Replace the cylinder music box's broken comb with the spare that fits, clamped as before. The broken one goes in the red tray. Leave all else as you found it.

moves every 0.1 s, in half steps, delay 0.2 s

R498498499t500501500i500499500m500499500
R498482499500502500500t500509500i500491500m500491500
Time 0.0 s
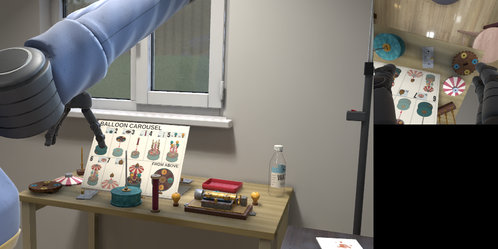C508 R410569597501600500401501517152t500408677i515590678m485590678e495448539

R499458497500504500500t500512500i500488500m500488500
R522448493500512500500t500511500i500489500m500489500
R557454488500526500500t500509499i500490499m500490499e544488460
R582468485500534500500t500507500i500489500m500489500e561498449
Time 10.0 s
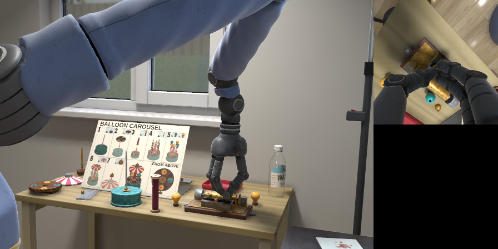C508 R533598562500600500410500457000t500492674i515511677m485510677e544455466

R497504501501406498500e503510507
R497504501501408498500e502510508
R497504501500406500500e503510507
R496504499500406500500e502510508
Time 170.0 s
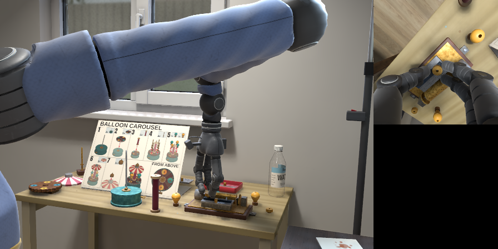C508 R519597565500600500455500589021t500478677i515521678m485521678e553479467

R499496502500408500500e494486506
R499498502500410500500e497498505
R499496502501412498500
R497496501501412498500
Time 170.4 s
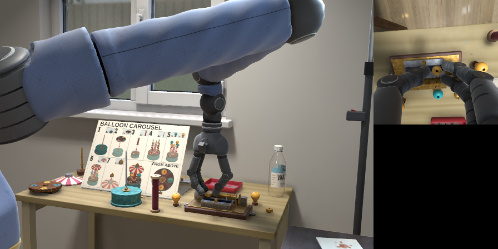C508 R519597566500600500411500546021t500478677i515521678m485521678e551476468

R496496502501410498500e493486507
R497498501501406498500
R497496501501406498500
R497496501500406500500e490482508
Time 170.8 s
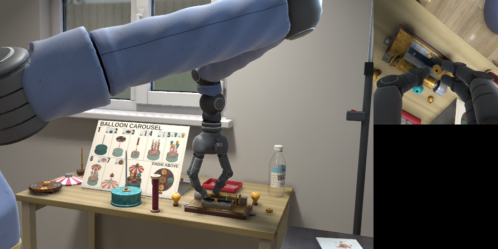C508 R519597566500600500402500478021t500478677i515521678m485521678e550473469

R497496501500406500500
R496496502501406498500
R496498499501406498500e490482508
R497496498501408498500
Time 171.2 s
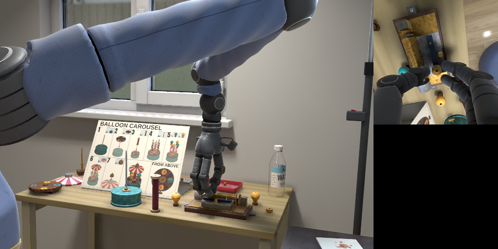C508 R519597567500600500449500414021t500478677i515521678m485521678e548469470

R496494499501406498500
R496498499501402498500e487480508
R496498499500402500500
R497496498500402500500
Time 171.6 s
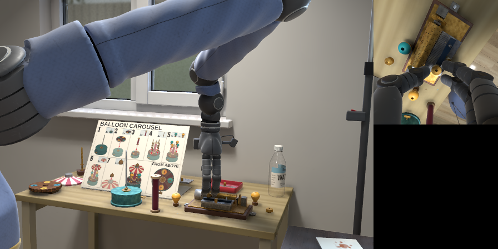C508 R519597567500600500519500402021t500478677i515521678m485521678e546464471

R497496498501402498500e487478505
R497496498501402498500
R495496497500402500500e484478509
R498496496500402500500
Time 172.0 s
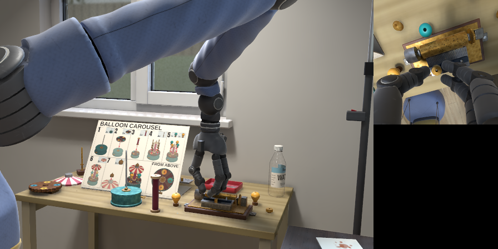C508 R518597567500600500582500442021t500478677i515521678m485521678e542459472

R498496496501402498500
R498498496501402498500e483476510
R499500497500422500500t500501500i500499500m500499500
R498504499500460500500e502506504
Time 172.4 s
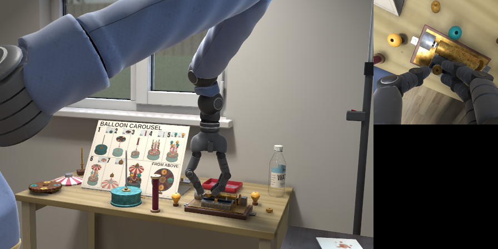C508 R518597566500600500599500514021t500478677i515521678m485521678e539453474

R498508499t500506500i500495500m500495500e516528498
R498504499500502500500i500495500e519530496
Rt500506500i500495500m500495500e514522497
Rt500501499i500499500m500495500
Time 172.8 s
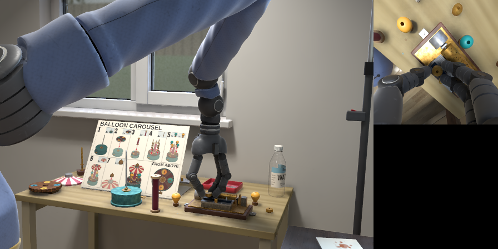C508 R518599566500600500592500540016t500481677i515519678m485519678e538452474

R498496499500502500500m500499500
Rt500505498i500497499m500498499
R498498499500520500500t500509497i500494498m500496498
R497498501500560500500
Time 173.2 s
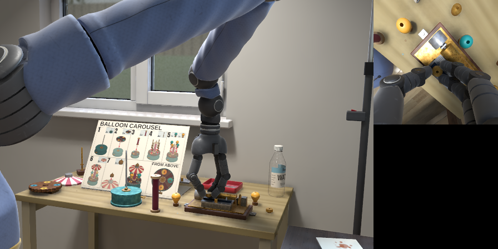C508 R518599566500600500592500538013t500481677i515517679m485516678e540454474

R499496502500588500500
R499496502500596500500t500508497i500494497m500496498e516530498
R499496502500598500500t500509496i500493497m500495498
R499496502500596500500t500510496e513528499
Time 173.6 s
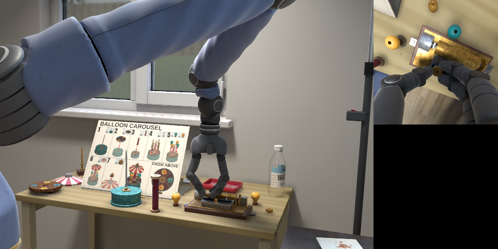C508 R518599566500600500600500491010t500483677i515516678m485515678e542458472

R500496500499594502500
R500496500499594502500
R500496500500594500500e511522498
R501496498498594499500
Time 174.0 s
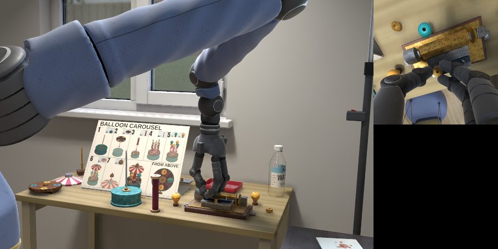C508 R518599567499600500567501426009t500483676i515516678m485515677e545464471

R501496498498594499500
R501496498500594500500e512526496
R499496497500594500500
R499496497499594502500
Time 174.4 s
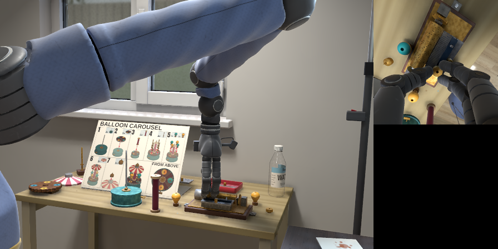C508 R519599567500600500502500400009t500484676i515516678m485515677e548469471

R499496497499594502500e509522497
R499496494500594500500
R499496494498594499500
R498496496499592502500e507520497
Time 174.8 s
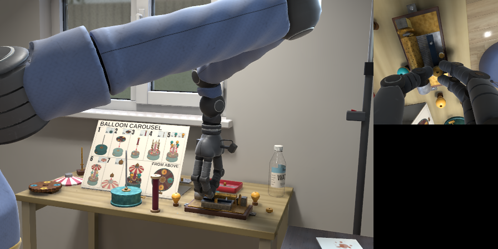C508 R519599567500600500435500424009t500483677i515515678m485515677e550473469

R498496496499594502500
R496496495499594502500
R496496495499594502500e506522502
R495496497500594500500
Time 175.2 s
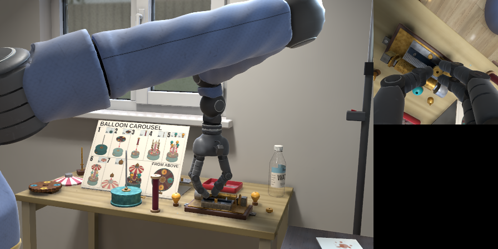C508 R520599566500600500401500486009t500484676i515515678m485515677e552478468

R495496497500592500500e506518499
R495496497499594502500
R495496497499594502500
R494496498499592502500e504518501
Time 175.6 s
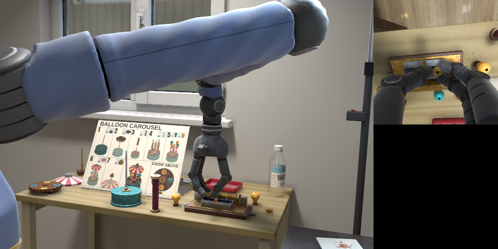C508 R520599566500600500412500547009t500484676i515515678m485515677e553481467

R494496498500594500500
R493496500500594500500e503518502
R493496500499594502500
R494496501499594502500e504514498
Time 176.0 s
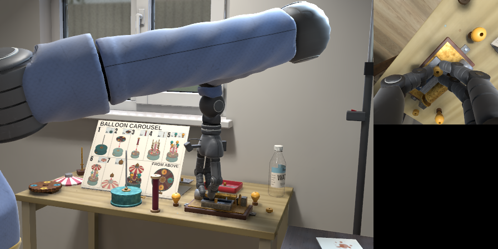C508 R519599565500600500474500597009t500484676i515516678m485515677e555485467

R494496501500592500500
R494494501500594500500
R496496502500594500500e504518501
R497496501500564500500
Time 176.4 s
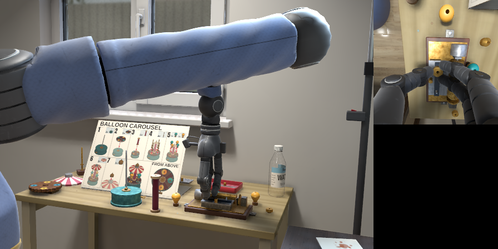C508 R519599565500600500536500593009t500484676i515516678m485515677e555488467

R497494501500526500500
hold
hold
Rt500505498i500496499m500496499e498492499
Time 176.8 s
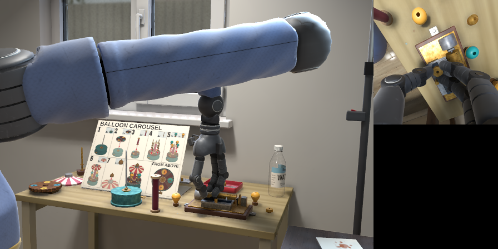C508 R518599566500600500575500566009t500484676i515516678m485515677e556490467

R498492499t500501500i500499500m500499500
R498488499500498500500t500499500i500501500m500501500e496480499
R498486499500490500500t500498500i500502500m500502500e494476501
R498486499501458498500t500497499i500503499m500504499e496480499
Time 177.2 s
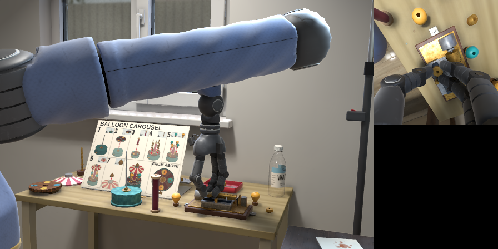C508 R518599565500600500575501566010t500483677i515516678m485516678e555489467

R499494497501422498500t500495500i500504500m500504500e497488501
R499498497500408500500
R500498500500406500500m500502500e496488502
R500498500501406498500m500502500
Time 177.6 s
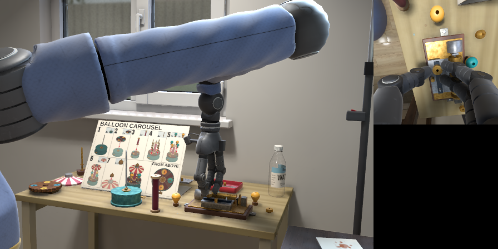C508 R519597565500600500542500591017t500479676i515520678m485519677e554483467

R499496497501406498500t500499500i500501500e495490504
R500496500501408498500m500501501
R500496500500408500500e495486504
R500498500500406500500
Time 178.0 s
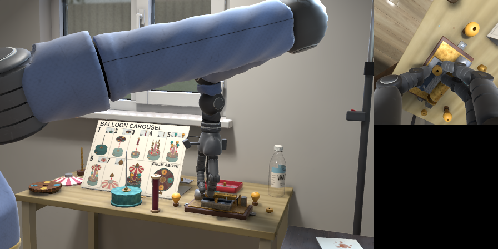C508 R519597565500600500471500596021t500478677i515521678m485521677e553480467

R500496500501406498500e492482504
R499496502501408498500
R499496502501410498500
R499496502501412498500e501504503
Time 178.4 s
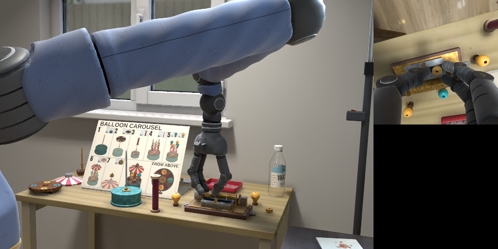C508 R519597565500600500420500560022t500477677i515521678m485521678e552476468

R499496502500412500500
R497498501500408500500e494490506
R496496502501408498500
R497496501501406498500
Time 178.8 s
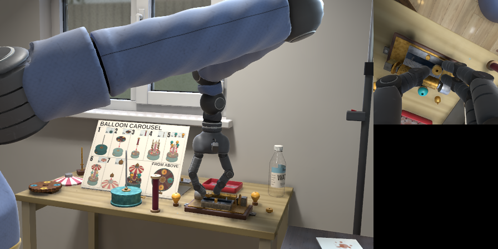C508 R520597566500600500401500487022t500477677i515521678m485521678e551475468

R497498501501406498500e493486507
R497496501501406498500
R496494499501408498500e489482509
R496498499500406500500
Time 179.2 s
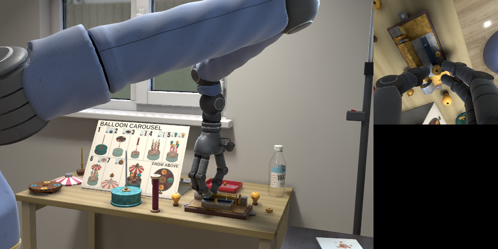C508 R519597567500600500434500425022t500477677i515521678m485521678e549471469

R496496499500406500500e488480507
R496496499501408498500
R496496499501406498500
R497496501501404498500e488480507
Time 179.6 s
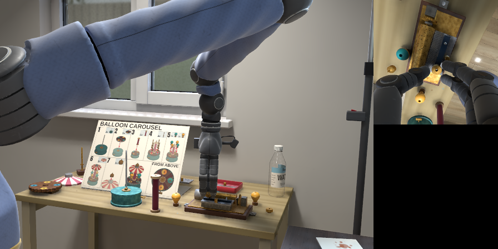C508 R519597567500600500500500400022t500477677i515521678m485521678e546465471

R497498498500402500500
R495496497500402500500e488478507
R497496498501402498500
R497496498501402498500e486478507
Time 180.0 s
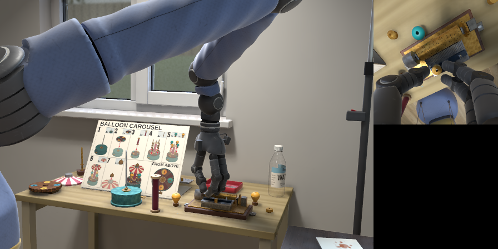C508 R518597566500600500568500427022t500477677i515521678m485521678e543460472

R498498496500404500500
R498496496500402500500e483476508
R498498496500400500500
R499498497500418500500t500501500i500499500m500498500
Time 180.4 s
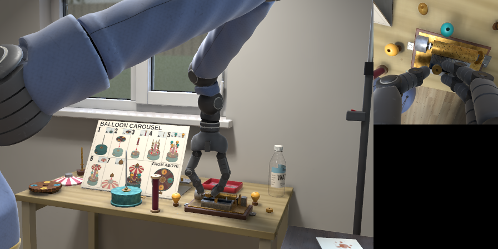C508 R518597566500600500600500493022t500477677i515521678m485521678e540454473

R498504499500458500500t500504499i500497499m500496499
R497508501t500505500i500495500m500494500e514524500
Rm500495500e522532493
Rt500504500i500496500m500495500e516524494
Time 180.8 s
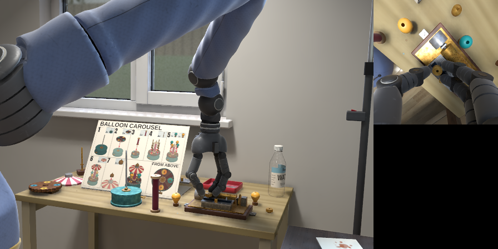C508 R518598566500600500592500540018t500479676i515520678m485519678e537450475

R498494499501502498500t500499500i500496500m500495500
Ri500499500m500499500
R498498499500502500500t500504499i500499500m500497499
R498498499500518500500t500508497i500496498m500495497
